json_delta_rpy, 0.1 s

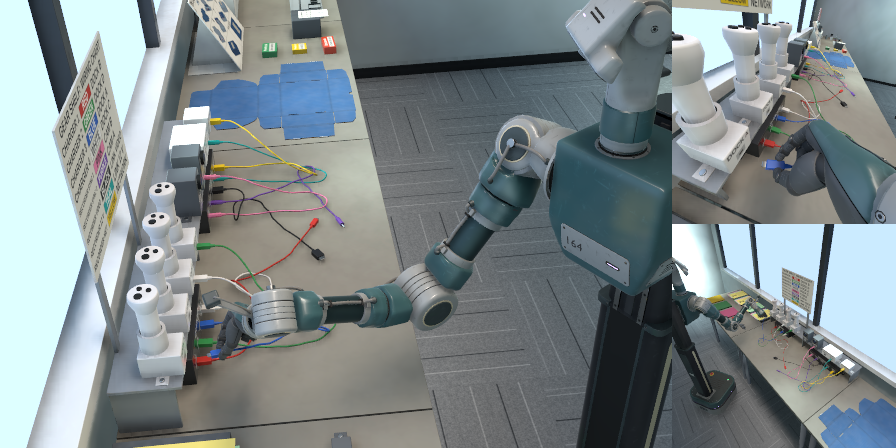R 578 -408 141, 42 -24 -87, -51 -86 0, 1, tips 15 35 124, 21 57 126, 7 45 63, -10 43 56, -22 42 51. Base. Camera 995 636 1168, -45 -69 -57, -82 57 -5

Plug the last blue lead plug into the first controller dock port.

{"arm": {"position": {"x": 5.2, "y": -2.9, "z": 0.2}, "rotation": {"roll": 0.3, "pitch": -0.1, "yaw": -0.5}, "grip": 0.00, "thumb": {"thumb_x": 1.2, "thumb_y": -4.8, "thumb_z": 1.9}, "index": {"index_x": -1.4, "index_y": 5.9, "index_z": 2.3}, "middle": {"middle_x": 0.0, "middle_y": 0.2, "middle_z": -1.4}}}
